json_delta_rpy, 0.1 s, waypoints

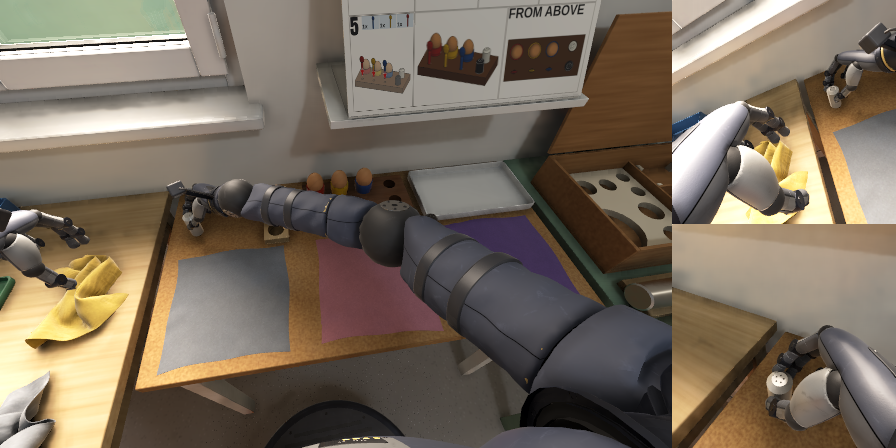R 629 254 55, -5 62 -79, 98 17 7, 24, tips 15 25 124, 24 64 125, 6 64 125, -9 40 59, -21 40 53. L 430 350 213, 3 -17 -98, -98 -17 0, 65, tips 15 -7 124, 24 -87 125, 6 -87 125, -10 -40 66, -21 -39 59. Base. Head -10 52. Camera 124 -13 609, 61 -11 -79, -17 -98 0

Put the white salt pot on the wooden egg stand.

{"right": {"position": {"x": -0.6, "y": -2.3, "z": 7.6}, "rotation": {"roll": -0.6, "pitch": -0.2, "yaw": -0.2}, "grip": 0.09, "thumb": {"thumb_x": 1.0, "thumb_y": 13.0, "thumb_z": -3.0}, "index": {"index_x": -0.8, "index_y": -4.8, "index_z": -0.9}, "middle": {"middle_x": -0.2, "middle_y": -5.8, "middle_z": -2.0}, "ring": {"ring_x": -1.0, "ring_y": 1.5, "ring_z": -2.9}, "little": {"little_x": 0.0, "little_y": 1.0, "little_z": -2.0}}, "left": {"position": {"x": -0.2, "y": 0.0, "z": -0.2}, "rotation": {"roll": -0.3, "pitch": -0.1, "yaw": 0.5}, "grip": 0.69, "thumb": {"thumb_x": 0.0, "thumb_y": 0.6, "thumb_z": 0.3}, "index": {"index_x": -0.1, "index_y": 0.4, "index_z": -0.2}, "middle": {"middle_x": 0.0, "middle_y": -0.2, "middle_z": 0.0}, "ring": {"ring_x": -0.1, "ring_y": -0.1, "ring_z": 0.0}, "little": {"little_x": 0.3, "little_y": 0.0, "little_z": 0.0}}, "head": {"pan": 0.0, "tilt": -0.2}}
